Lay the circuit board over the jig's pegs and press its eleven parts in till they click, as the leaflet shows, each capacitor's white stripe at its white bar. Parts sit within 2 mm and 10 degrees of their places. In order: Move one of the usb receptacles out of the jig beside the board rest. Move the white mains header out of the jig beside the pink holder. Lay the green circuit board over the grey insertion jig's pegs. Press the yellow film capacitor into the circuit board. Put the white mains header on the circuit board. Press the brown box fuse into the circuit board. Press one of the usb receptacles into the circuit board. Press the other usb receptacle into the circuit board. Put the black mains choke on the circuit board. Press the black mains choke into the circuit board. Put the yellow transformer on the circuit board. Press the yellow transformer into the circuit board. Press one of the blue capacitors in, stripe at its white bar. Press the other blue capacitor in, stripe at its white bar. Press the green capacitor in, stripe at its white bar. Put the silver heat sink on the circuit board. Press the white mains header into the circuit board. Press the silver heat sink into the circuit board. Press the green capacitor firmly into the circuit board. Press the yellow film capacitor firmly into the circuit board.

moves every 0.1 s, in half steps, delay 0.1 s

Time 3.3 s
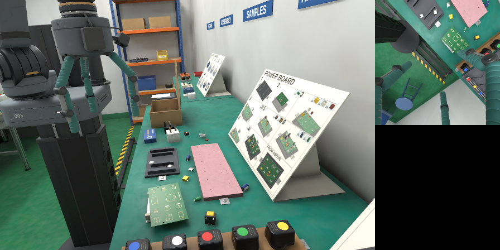C521 R447537367499600500599501511128e401439395

hold
B505500500
B519500500
B534500500
B544500500
B542500500
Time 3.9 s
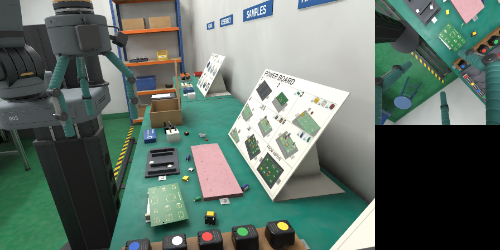C521 R448537355499600500599501511128e402439383

B531500500
B514500500
hold
hold
hold
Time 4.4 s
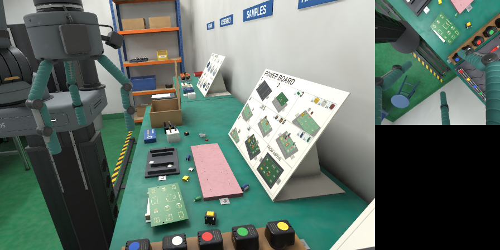C521 R449537347499600500599501511128e403439375

hold
hold
hold
hold
R503502507500486500460
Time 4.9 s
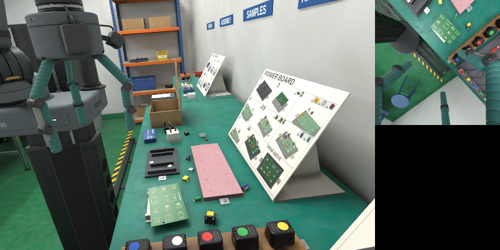C521 R449537347499600500599501511128e403439375

R507504517500470500460
R512508530500452500460
R514510540500436500460
R517510546500426500460
R518510550500422500460
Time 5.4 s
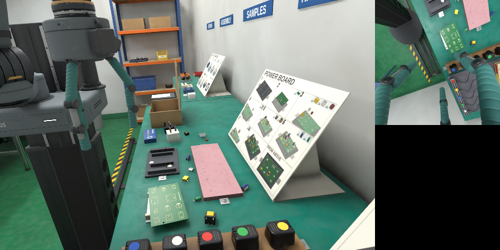C521 R452539355499600500583501556099e404439377

R518512550502422500460
R518512550502422500460
R517512548500420500460
R517510548500420500463
R520510549502420500500
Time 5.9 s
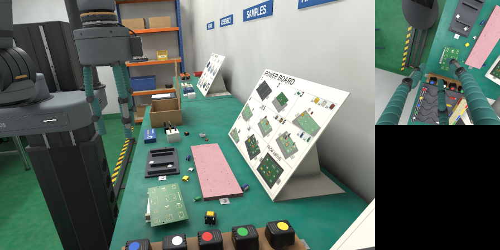C521 R457542368499600499523501597054e408439381

R518512550502422500500
R517512548502422500500
R518512550500420500500
R520510549500420498500
R518512550502420500500
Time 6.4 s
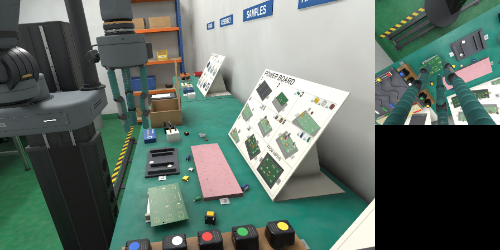C521 R462546382500600499451501587035e412440385

R517512548502420500500
R519510547500420500500
R518510550500422500500
R518512550500422500500
R517512548502420498500
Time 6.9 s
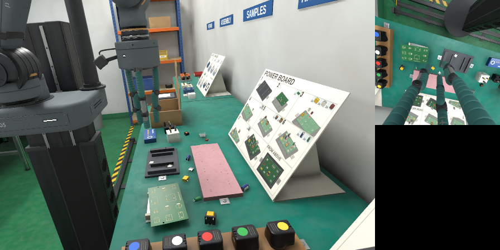C521 R467549395499600500405500531035e418442390

R517512548502420498500
R518510550500420500500
R518510550500422500500
R519510545500426500500
R514510540500430500500
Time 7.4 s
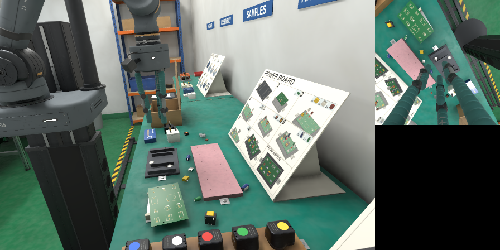C521 R472552407500600500409499459035e425444397

R512508532502446498500
R507506523502466498500
R504502509500484500500
R502500502500494500500
hold
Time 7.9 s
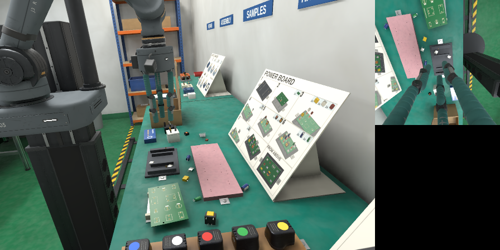C521 R474553412500600500425500434035e427445399

hold
hold
R500506500e500506500
R500520500e500520500
R500534500e500534500
R500546500e502542500
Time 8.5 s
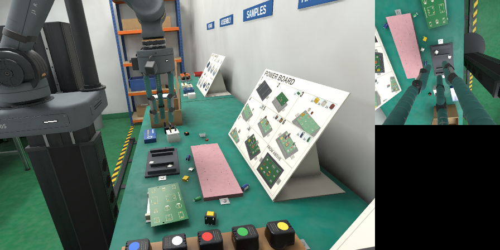C521 R474556412500600500425500434035e427449399

R500550500e504542501
R500546500e504542501
R500538500e498540500
R500540498e498542498
R500542498e500542500
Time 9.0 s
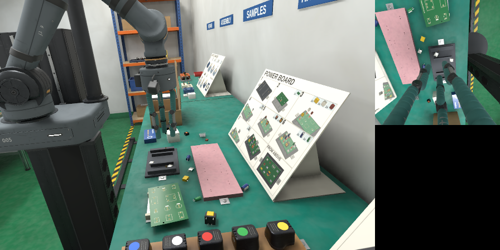C521 R474568412500600500425500434035e428461399

R500544500e502542500
R500540502e500540500
R500538500e500538500
R500536500e498538500
R500540500e498540500
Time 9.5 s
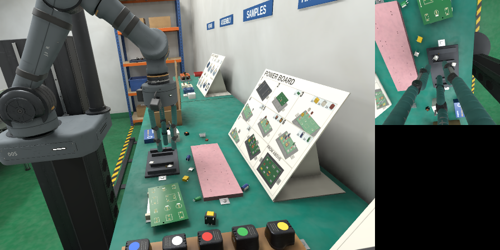C521 R474579412500600500425500434035e428471399

R500540500e498542498
R500530500e496538499
R500516500e494524499
hold
R500500500
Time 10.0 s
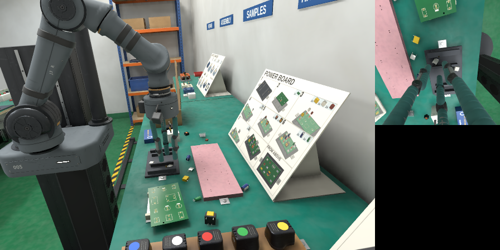C521 R474587412500600500425500434035e427479399

hold
hold
R500504500
R504512499
R507522497
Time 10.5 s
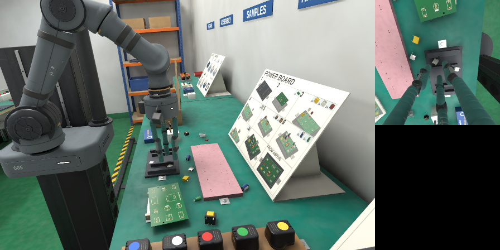C521 R474587412500600500425500434035e428479399

R506528497
R502526498
R498516498
R500506500
hold
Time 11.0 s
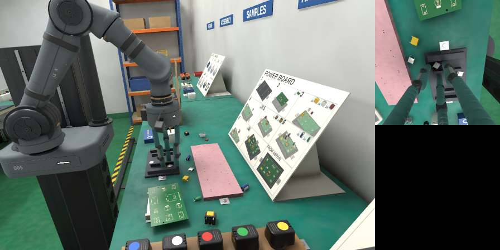C521 R475593412500600500425500434035e430481400

hold
R500500500500502500488
hold
R500500500500500500500
hold
hold
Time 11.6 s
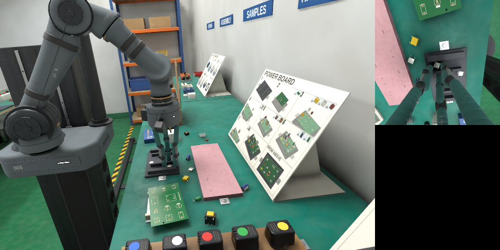C521 R475593412500600500424500435023e430481400

hold
R500500500500500500491
hold
hold
hold
hold
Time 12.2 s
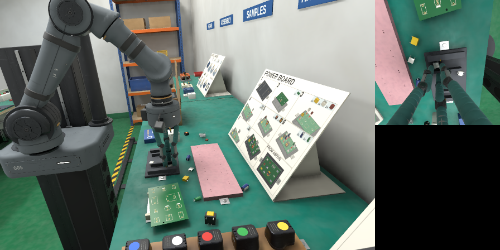C521 R475592412500600500424500435018e430481400

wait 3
R500484500
R497468494500502500500
R484460472500518500500
R470466449500534500500
R457480427500548502500
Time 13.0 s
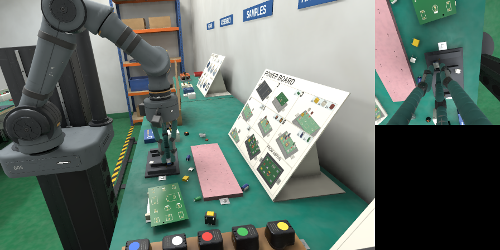C521 R473586408501600500419501442018e423478396

R453494417500554502500
R461504426500548500500
R469512445500536500500
R481518467498522500500
R490524482498512502500
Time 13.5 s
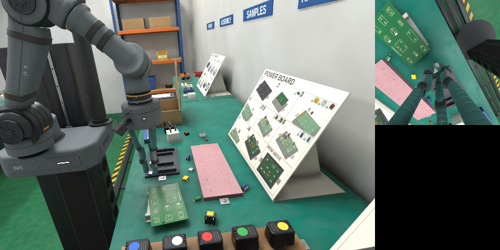C521 R462586390501600501402501478018e415476387

R497528493
R500528498
R500526500
R500524500
R500516500
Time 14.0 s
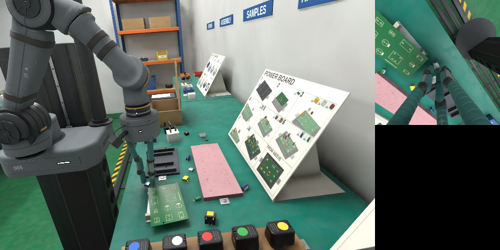C521 R462593389500600500402500481018e420478387

hold
hold
R500500500500500498511
R500496500
R498480502500498500500
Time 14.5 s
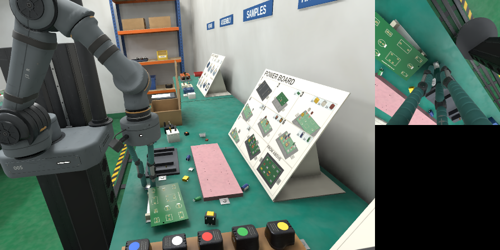C521 R462594389501600500402501481021e420478387

R500464508500492500500
R496464531500468500500
R491476559500442502500
R488490576500426502500
R487498580500422500500
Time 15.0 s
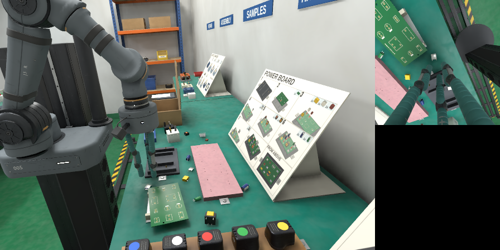C521 R461587397500600500412500453029e415475391

R487500578500424500500
R487500572500430500500
R492500554500446500500
R495500536500464502500
R497500517502482502500
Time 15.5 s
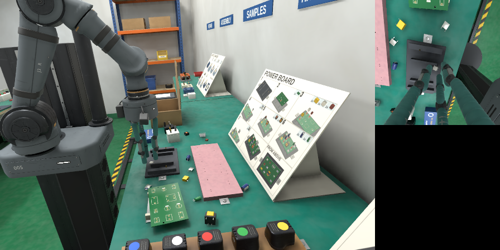C521 R458587415500600499455500411029e416475399

hold
R500500500
R500500500500500500500
hold
R500502500
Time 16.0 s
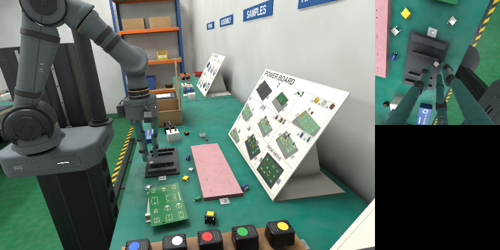C521 R458587417500600500459500409029e416475399

R500510502
R500518502
R500522502
R500522500
R500514500
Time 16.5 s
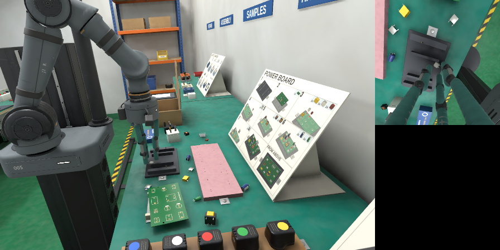C521 R458591417500600500459500409029e419476400

hold
hold
R500498500500500500487
hold
hold
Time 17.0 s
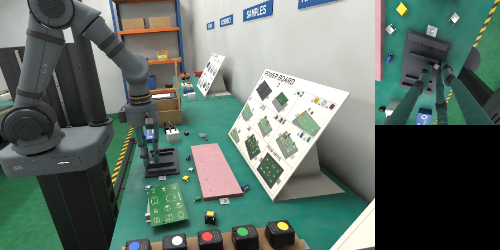C521 R458592417500600500459500409024e419477400

hold
hold
hold
hold
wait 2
R500500500500500500497
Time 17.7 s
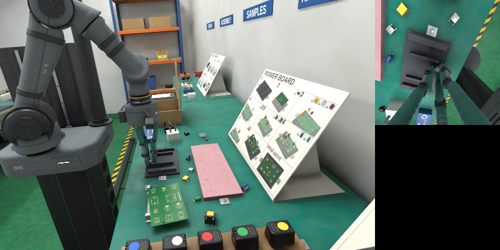C521 R458592417500600500459500409016e419477400

hold
hold
hold
hold
hold
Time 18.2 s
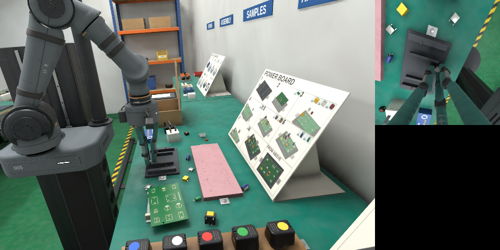C521 R458592417500600500459500409014e419477400

R502484502500502500500
R505468507500510500500
R521470522500532500500
R534484540500554500500
R544494550500568500500
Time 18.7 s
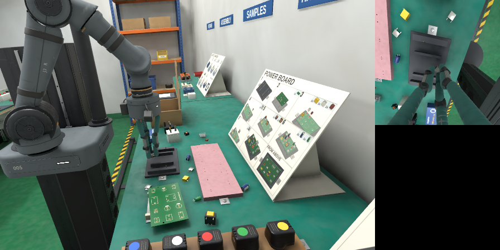C521 R462587422500600500440500420014e420476402

R549498554500574500500
R549500554500576500500
R549502554500578500500
R549500556502576500500
R549500556502576500500
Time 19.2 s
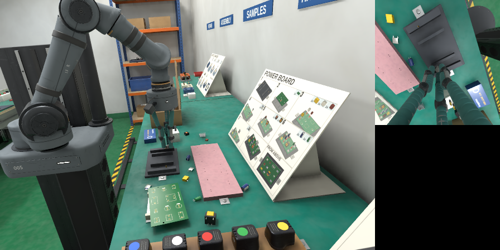C521 R475586436499600500402500478014e432481412

R547500552500574500500
R544502550500570498500
R537506542502558498500
R526510530502542498500
R518518517500526500500
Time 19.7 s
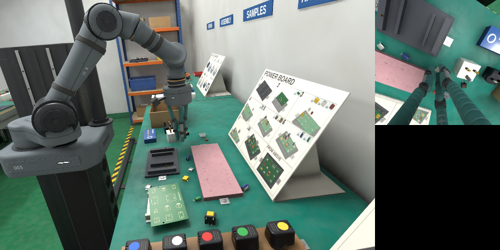C521 R486588448500600500406500535014e441486422

R510526510500514500500
R505528503
R500526500
R498514498502500498500
R500506500
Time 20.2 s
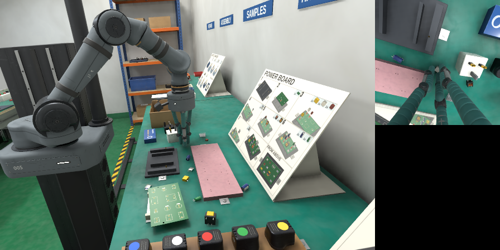C521 R487594449500600500409500541014e444489424

hold
hold
hold
R500500500500500500513
hold
hold
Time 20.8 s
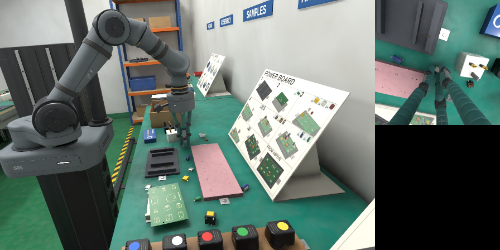C521 R487594449500600500409500541017e444489424

hold
R498496500
R498480500
R499464496500502500500
R498452478500514500500
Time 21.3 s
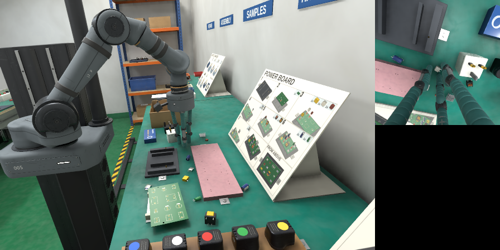C521 R487591449500600500409500541028e442487423

R495450454500528500540
R493466420500546502540
R492488398500562502540
R492500387500568502540
R490502388498568500540
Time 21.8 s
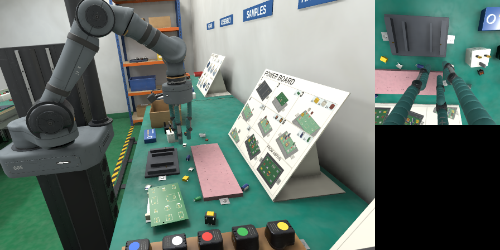C521 R485583431500600501431500573044e436482409

R489500388498568500540
R489500388500568500540
R490500388500568502540
R490500388500568502536
R490500388498568500500
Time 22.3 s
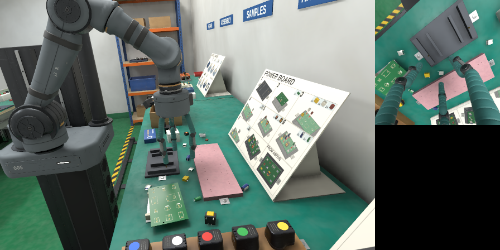C521 R482583400500600501488499599089e431480393

R490500388498570500500
R490500388498568500500
R490500388500568500500
R492500394500564500500
R492500404498558500500
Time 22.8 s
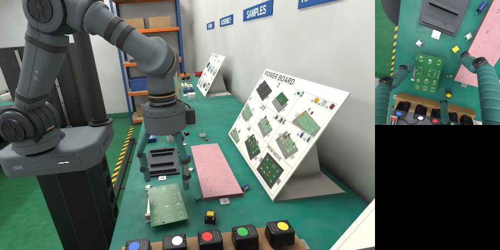C521 R479583370500600501551499586111e428481379

R494500428498544500500
R497500452498528498500
R497500476498514498500
hold
hold
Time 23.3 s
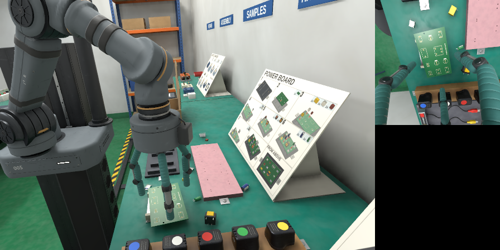C521 R478583356500600500574500567111e428482374

hold
hold
R500512502
R500526502500498502500
R498536502
